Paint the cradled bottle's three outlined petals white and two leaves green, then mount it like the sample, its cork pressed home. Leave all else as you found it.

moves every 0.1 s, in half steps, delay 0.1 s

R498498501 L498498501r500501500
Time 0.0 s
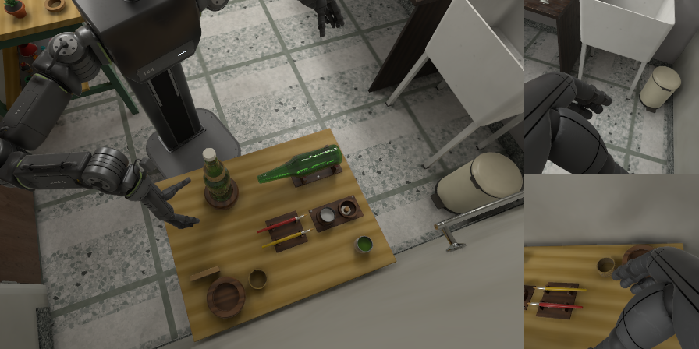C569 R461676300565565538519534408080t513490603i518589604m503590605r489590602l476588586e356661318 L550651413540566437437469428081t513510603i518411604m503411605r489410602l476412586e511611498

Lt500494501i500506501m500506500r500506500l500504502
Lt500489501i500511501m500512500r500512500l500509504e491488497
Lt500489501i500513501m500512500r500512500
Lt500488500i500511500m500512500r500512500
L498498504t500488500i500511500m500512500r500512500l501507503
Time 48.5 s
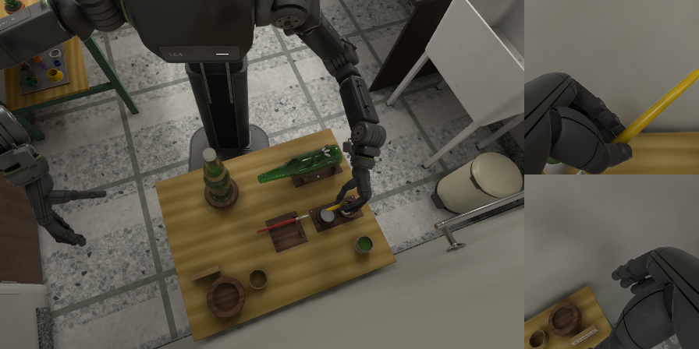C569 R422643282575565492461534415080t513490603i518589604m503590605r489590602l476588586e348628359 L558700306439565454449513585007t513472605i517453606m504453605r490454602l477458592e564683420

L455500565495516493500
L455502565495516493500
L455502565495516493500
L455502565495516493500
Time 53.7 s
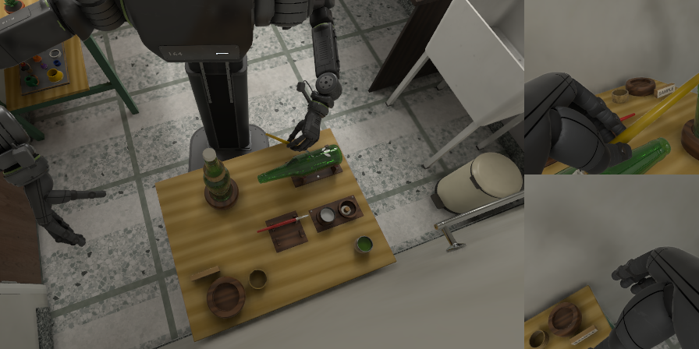C569 R421643282575565492461534415080t513490603i518589604m503590605r489590602l476588586e348628359 L527707356437572470490530595006t513472605i517453606m504453605r489453603l477458592e547666462

L501510497
L500518493
L498522494
L496518501
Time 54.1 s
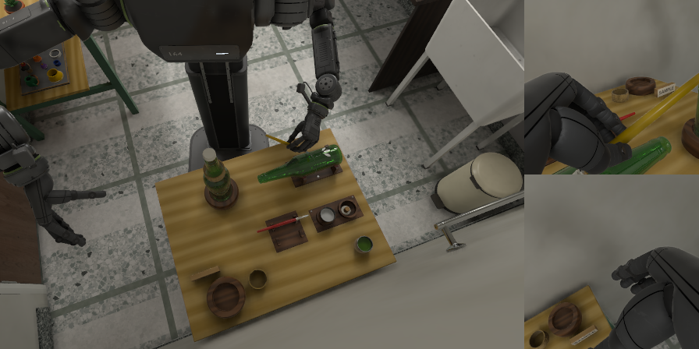C569 R421643282575565492461534415080t513490603i518589604m503590605r489590602l476588586e348628359 L527709355437572470490530595006t513472605i517453606m504453605r489453603l477458592e547667461

L493512507499500498500
L490508510t501488496
L485508510
L481508508
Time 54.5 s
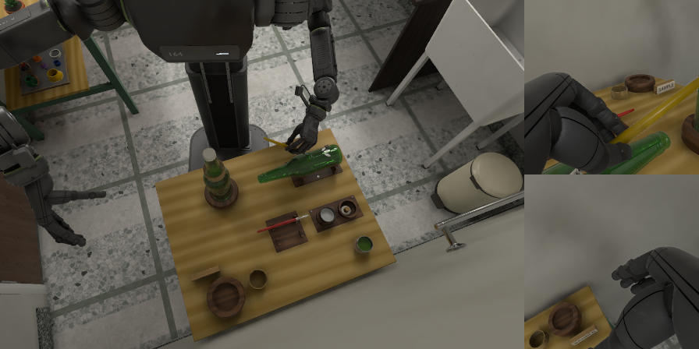C569 R422643282575565492461534415080t513490603i518589604m503590605r489590602l476588586e348628359 L526712355438572470490530595006t513472605i517453606m504453605r489453603l477458592e545668461

L479506505
L478502500
L476500497
L477498494
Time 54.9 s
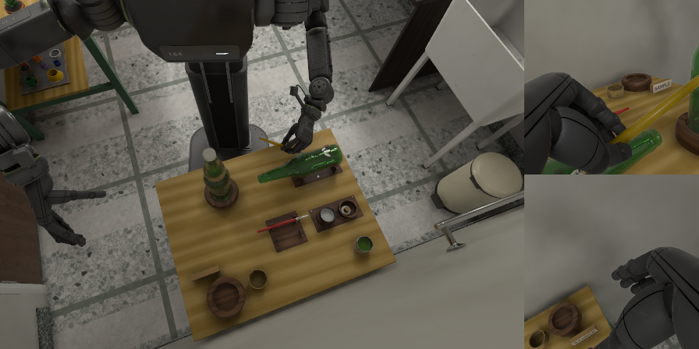C569 R422643282575565492461534415080t513490603i518589604m503590605r489590602l476588586e348628359 L522713356438572470490530595006t513472605i517453606m504453605r489454603l477458592e543669461

L483494500
L493488507
L513486508
L531486503
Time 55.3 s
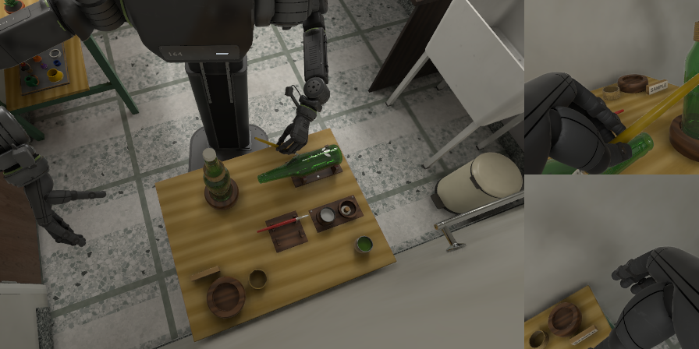C569 R421643282575565492461534415080t513490603i518589604m503590605r489590602l476588586e348628359 L519712355438572470490530595006t513472605i517453606m504453605r489453603l477458592e543669461

L545490495
L548496491
L532504493
L511508498
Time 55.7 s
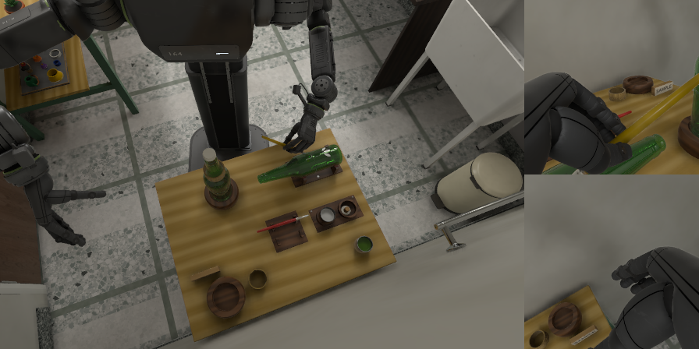C569 R422643282575565492461534415080t513490603i518589604m503590605r489590602l476588586e348628359 L525710355438572470490530595006t513472605i517453606m504453605r489453603l477458592e546668461

L492508503
L483506507
L478506508
L476506507
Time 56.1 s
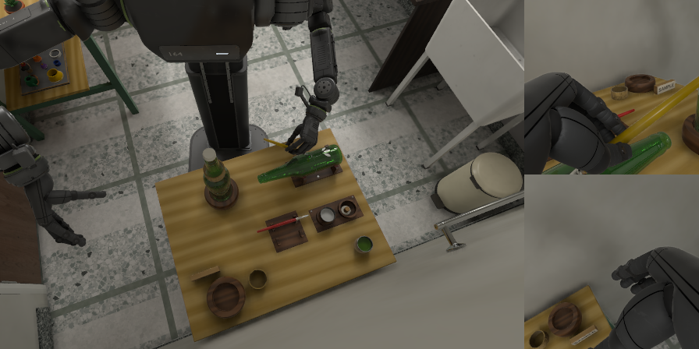C569 R422643282575565492461534415080t513490603i518589604m503590605r489590602l476588586e348628359 L526712355438572470490530595006t513472605i517453606m504453605r489454603l477458592e545669460

L473506504
L475504503
L482496505
L494490509
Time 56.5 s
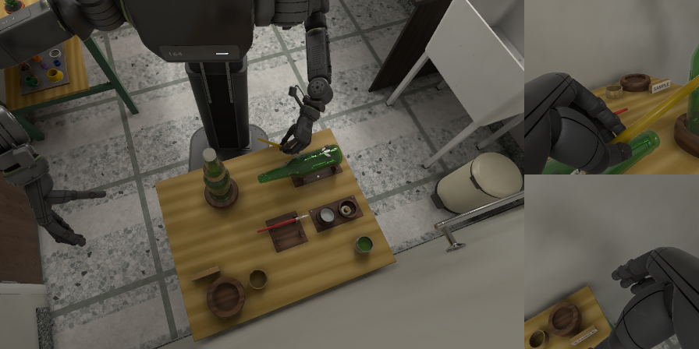C569 R422643282575565492461534415080t513490603i518589604m503590605r489590602l476588586e348628359 L521713355438572470490530595006t513472605i517453606m504453605r489454603l477458592e543669461

L511486509
L529488504
L539492497
L541498493
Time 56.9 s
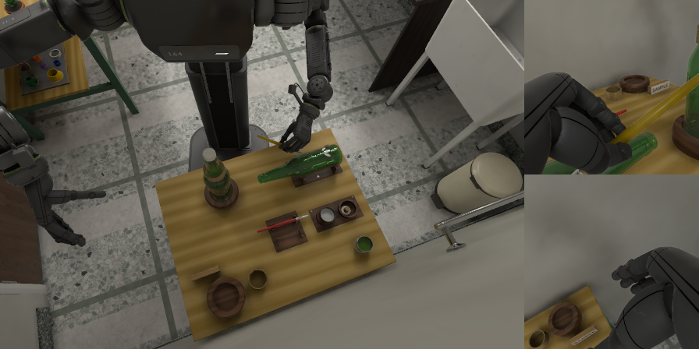C569 R421643282575565492461534415080t513490603i518589604m503590605r489590602l476588586e348628359 L522711356438572470490530595006t513472605i517453606m504453605r489453603l477458592e544668462

L527504493
L509506496
L493506497
L486502497
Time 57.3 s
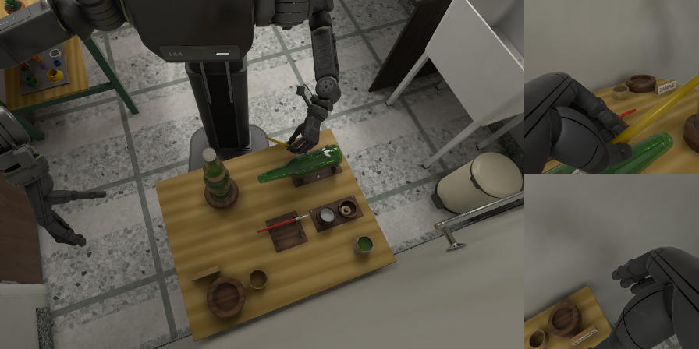C569 R422643282575565492461534415080t513490603i518589604m503590605r489590602l476588586e348628359 L527711355438572470490530595006t513472605i517453606m504453605r489454603l477458592e546668460

L482500498
L477502499
L477504501
L476506504
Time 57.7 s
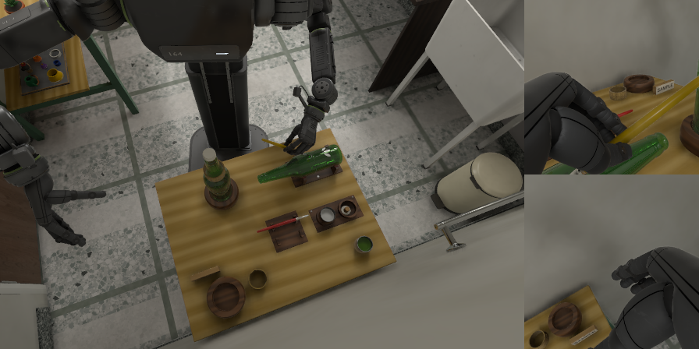C569 R422643282575565492461534415080t513490603i518589604m503590605r489590602l476588586e348628359 L524712354438572470490530595006t513472605i517453606m504453605r489454603l477458592e545669460

L476506507
L476506507
L482500510
L491492511
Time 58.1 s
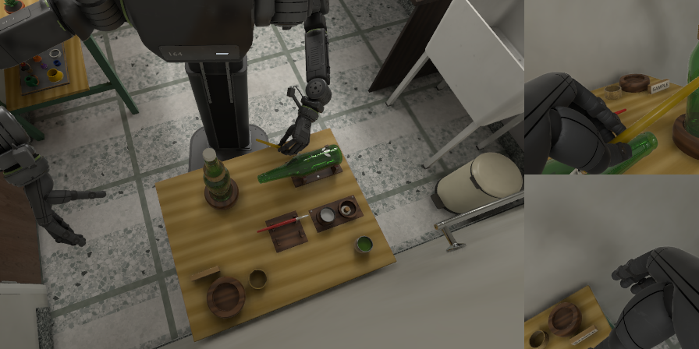C569 R421643282575565492461534415080t513490603i518589604m503590605r489590602l476588586e348628359 L520713355438572470490530595006t513472605i517453606m504453605r489454603l477458592e543669461

L498490511
hold
hold
hold
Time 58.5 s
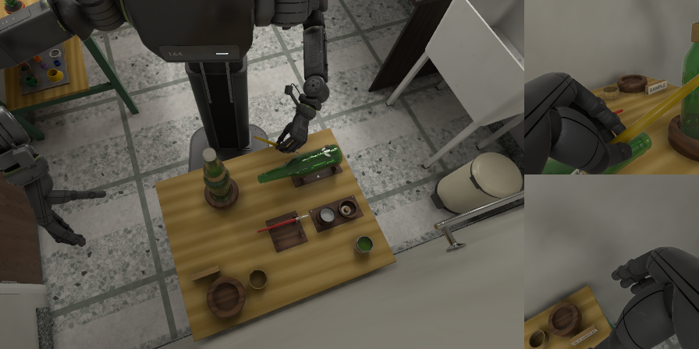C569 R421643282575565492461534415080t513490603i518589604m503590605r489590602l476588586e348628359 L519712356438572470490530595006t513472605i517453606m504453605r489453603l477458592e543668462

L519492496
L538488491
L550488485
L550496485
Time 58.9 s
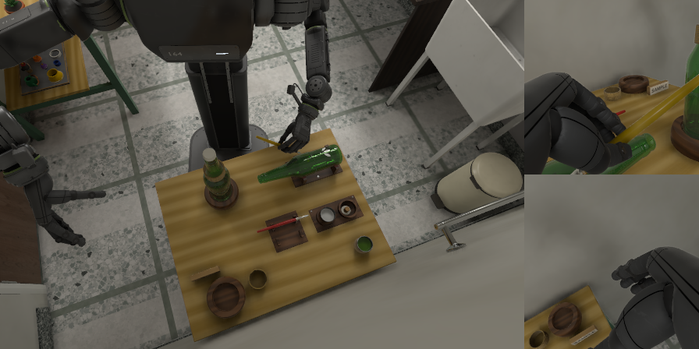C569 R421643282575565492461534415080t513490603i518589604m503590605r489590602l476588586e348628359 L521711355438572470490530595006t513472605i517453606m504453605r489453603l477458592e544668461

L533502487
L513506491
L495506493
L487502495
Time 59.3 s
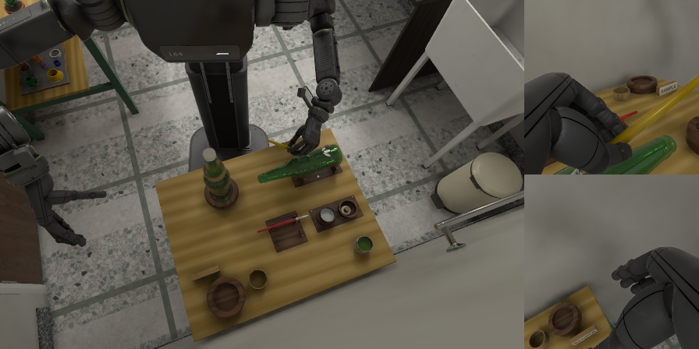C569 R422643282575566492461534415080t513490603i518589604m503590605r489590602l476588586e348628359 L528711353437572470490530595006t513472605i517453606m504453605r489454603l477458592e548669459

L483498493
L482498491
L483498485
L483498483e511510485
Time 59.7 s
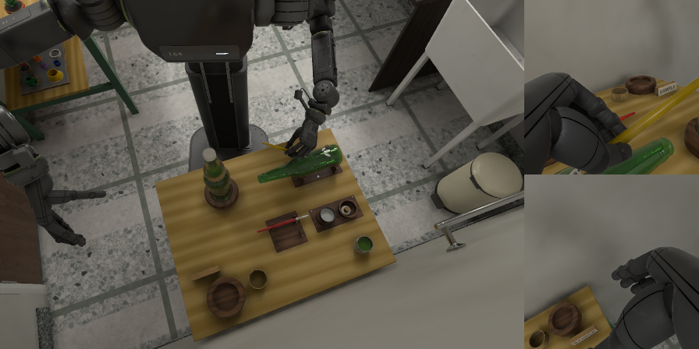C569 R421643282575565492461534415080t513490603i518589604m503590605r489590602l476588586e348628359 L525711351438572470490530595006t513472605i517453606m504453605r489454603l477458592e548670458

L486500480
L486498480
L493492486
L499486498
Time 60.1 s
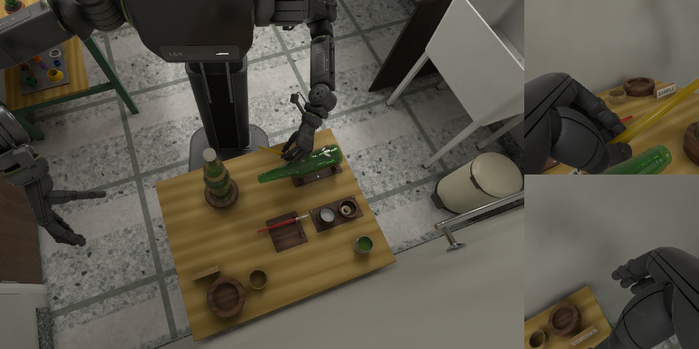C569 R422643282575565492461534415080t513490603i518589604m503590605r489590602l476588586e348628359 L522711348438572470490530595006t513472605i517453606m504453605r489454603l477458592e549672455

L510486515
L520492530
L528502537
L528510537
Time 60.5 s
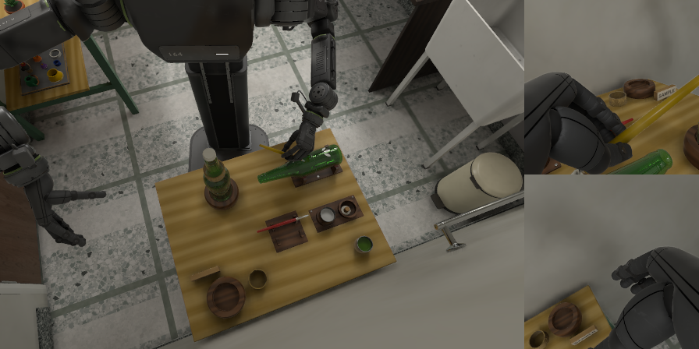C569 R422643282575565492461534415080t513490603i518589604m503590605r489590602l476588586e348628359 L523709349438572470490530595006t513472605i517453606m504453605r489454603l477458592e550671456

L519514524
L507512507
L497506492
L493500486
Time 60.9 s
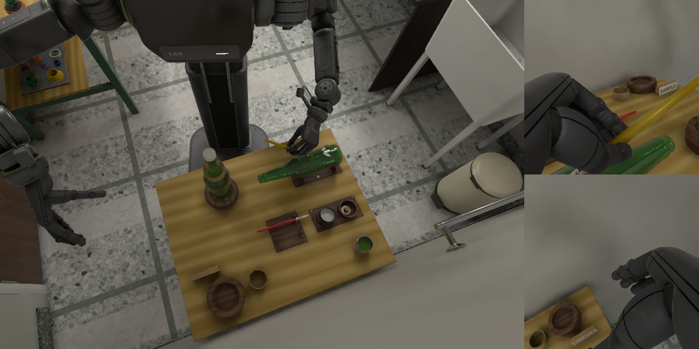C569 R422643282575565492461534415080t513490603i518589604m503590605r489590602l476588586e348628359 L527711353438572470490530595006t513472605i517453606m504453605r489454603l477458592e549668459

L487498482
L485498481
L482500481
L481498484
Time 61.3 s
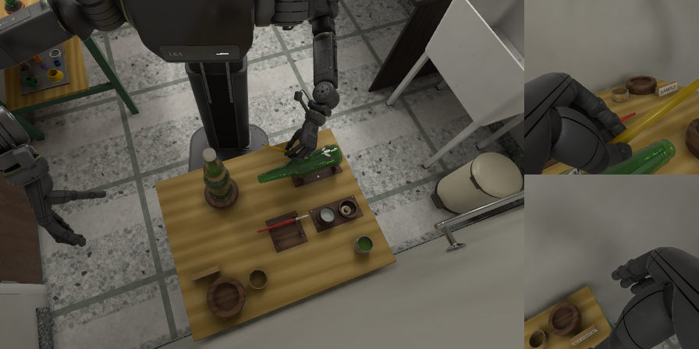C569 R422643282575565492461534415080t513490603i518589604m503590605r489590602l476588586e348628359 L525711350438572470490530595006t513472605i517453606m504453605r489454603l477458592e550670456

L488492489
L497486499
L516492523
L530502543
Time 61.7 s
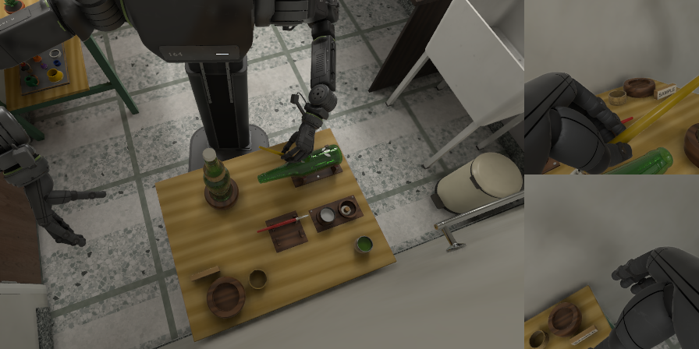C569 R422643282575565492461534415080t513490603i518589604m503590605r489590602l476588586e348628359 L522711347438572470490530595006t513472605i517453606m504453605r489454603l477458592e551672455

L525510536
L513510515
L503506493
L499502484
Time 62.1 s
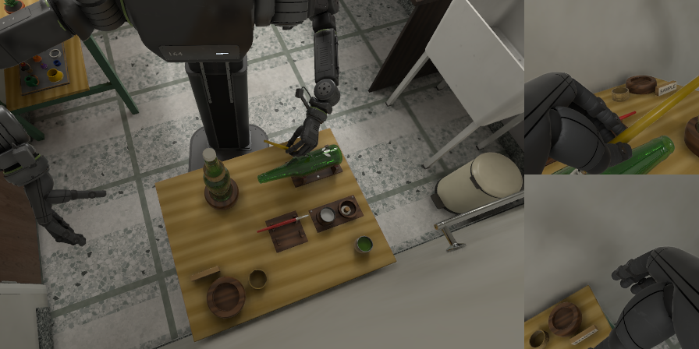C569 R422643282575565491461534415080t513490603i518589604m503590605r489590602l476588586e348628359 L526711353438572470490530595006t513472605i517453606m504453605r489454603l477458592e550668458

L495500482
L493500483i500509497m500501500
L487498485
L482498488
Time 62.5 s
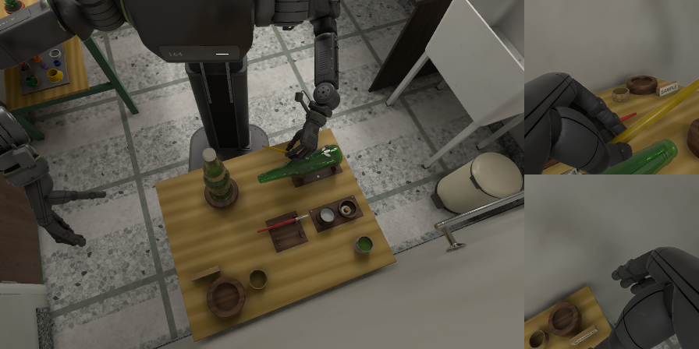C569 R422643282575565492461534415080t513490603i518589604m503590605r489590602l476588586e348628359 L526711349438572470490530595006t513472605i518453606m504453605r489454602l477458592e552670456

L476498490
L477498492e503506491
L485492496
L496484498
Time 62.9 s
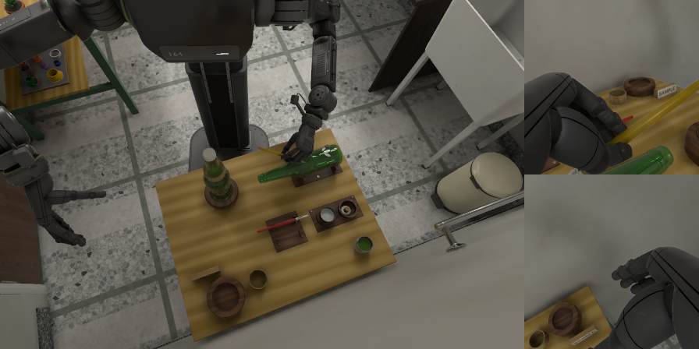C569 R422643282575565492461534415080t513490603i518589604m503590605r489590602l476588586e348628359 L522711347438572470490530595007t513472605i519453606m504453605r489454603l477457592e552672454

L503482501
L503482501
L501488502
hold
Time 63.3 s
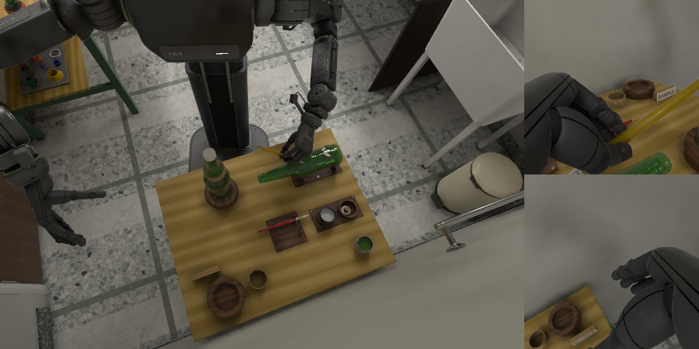C569 R422643282575565492461534415080t513490603i518589604m503590605r489590602l476588586e348628359 L522709346438572470490530595007t513472605i519453606m504453605r489453603l477457592e553671454

hold
hold
L501484494
L503474483502498496500
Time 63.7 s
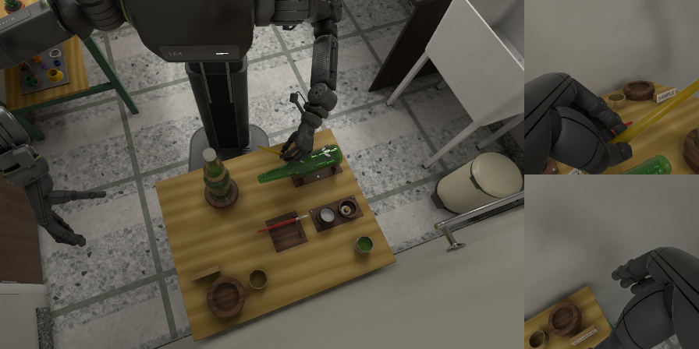C569 R422643282575565492461534415080t513490603i518589604m503590605r489590602l476588586e348628359 L522708346438572470490530595007t513472605i519453606m504453605r489453603l477457592e553671454

L503486452503492486500e473552465
L508510419506484477500
L509530394507478471500
L510536384509476467500
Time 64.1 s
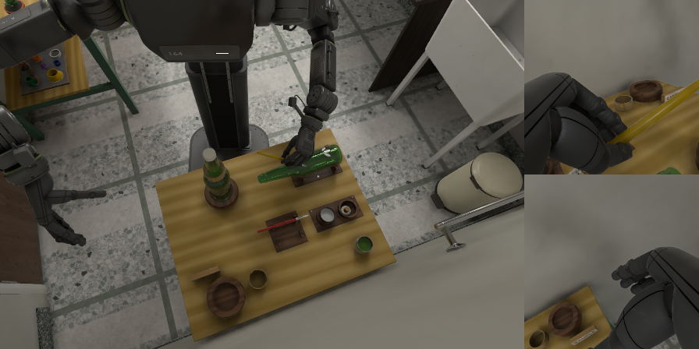C569 R422643282575566491461534415080t513490603i518589604m503590605r489590602l476588586e348628359 L522707339444577469488530595006t513472605i519453606m504453605r489453603l477457592e549678448

L510538381509476464500
L507538381509476464500e437570373
L509540382508476465500e454550374
L509540382508478465500e479532374
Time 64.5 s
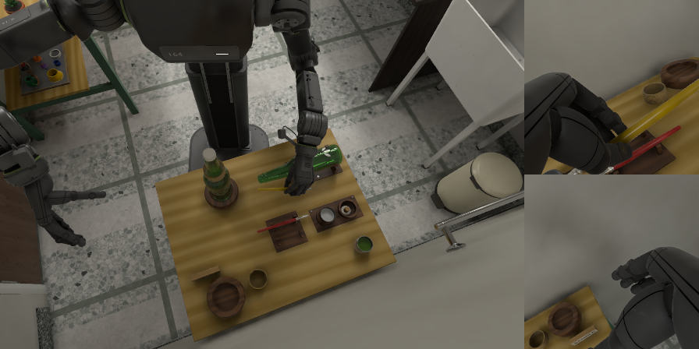C569 R421643282575566492461534415080t513490603i518589604m503590605r489590602l476588586e348628359 L524713321462587467482527594006t513472605i519453606m504453605r489453603l477457592e537694428

L511542383508478465500e491520375
L509546389509478467500e495510380
L507560415506484474500e495502409
L503574444505490482500i498510496m500502499e491500441
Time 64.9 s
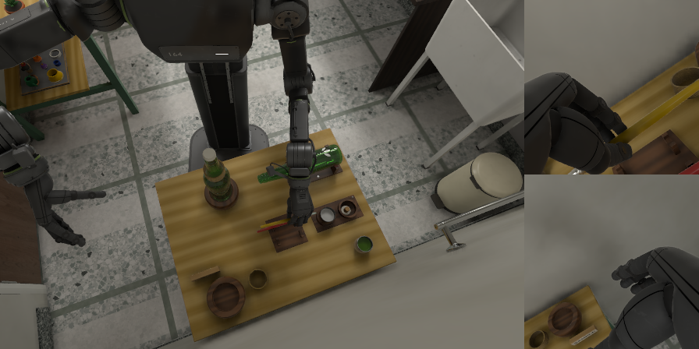C569 R421643282575566491461534415080t513490603i518589604m503590605r489590602l476588586e348628359 L527722297488594469473527592006t513472605i519453606m504453605r489453603l477457592e534699406

L502574474e500498471
L501562494499498496500e508498487
L502540503e512498496
hold
